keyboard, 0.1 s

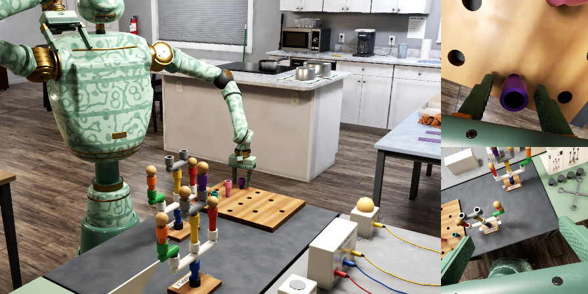R -461 141 1498, 47 78 -41, -65 0 -76, 110. L 96 754 1906, -1 100 0, -92 -1 39, 54. Base. Camera 781, 0 30 95, 100 -1 0

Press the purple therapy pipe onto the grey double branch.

L> s1 x40
